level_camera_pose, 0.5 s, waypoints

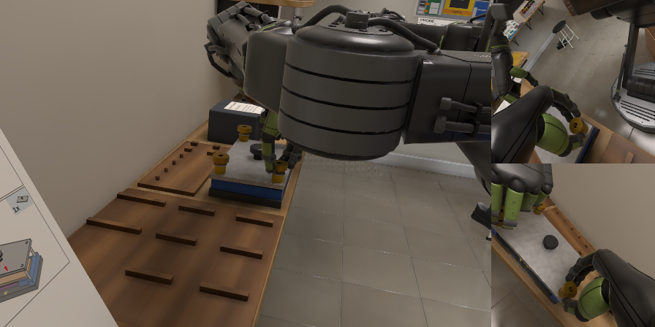R 115 251 858, 1 100 -1, -100 1 -7, 23, tips 13 25 124, 24 63 125, 6 62 125, -10 42 56, -22 42 51. L 79 249 679, 1 100 -1, -70 0 -72, 24, tips 16 -26 125, 24 -65 125, 6 -65 125, -10 -41 56, -22 -41 51. Base. Camera 327, 3 35 93, 100 -10 0
R529563464501600499400501493023t500500500i500500500m500500500r500500500l500500500 L520562420501600499430500428024t500500500i500500500m500500500r500500500l500500500 B500500500

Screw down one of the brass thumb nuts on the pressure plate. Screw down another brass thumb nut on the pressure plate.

R529563464502600500422501438031t502498500i500506500m500508500r500500505l501498506 L520562420500600500484500401031t499503500i500495500m500495500r500501504l501501505
